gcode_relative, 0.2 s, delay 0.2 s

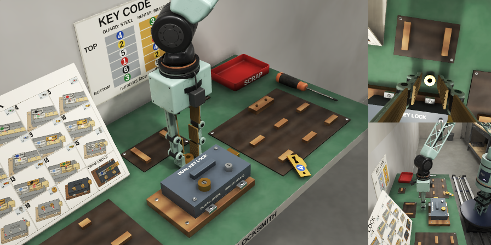R 895 67 29, 0 0 -100, -52 -86 0, 42. Base. Camera 619 887 750, 26 -77 -59, -96 -26 -8

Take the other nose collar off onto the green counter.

G91 G1 X-9.6 Y16.6 Z35.6
